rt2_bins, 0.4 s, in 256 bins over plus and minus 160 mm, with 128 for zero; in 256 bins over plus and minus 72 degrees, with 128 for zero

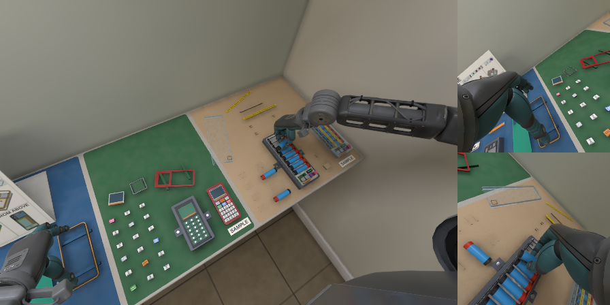R 400 -362 883, -28 -6 -96, 94 18 -28, 4, tips 15 34 125, 16 61 125, 7 45 63, -11 43 56. L 368 312 980, 0 1 -100, -100 0 0, 96, tips 15 12 123, 21 -106 124, 4 -106 125, -13 -107 122. Base. Camera 184 50 1499, 39 -30 -87, -51 -86 7

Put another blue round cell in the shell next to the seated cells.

0 132 121 120 127 129 109 255 129 129 128 128 128 128 128 128 128 128 128 128 128 128 128 128 128 128 0 128 128 128 128 128 128 128 128 128 128 128 128 128 128 128
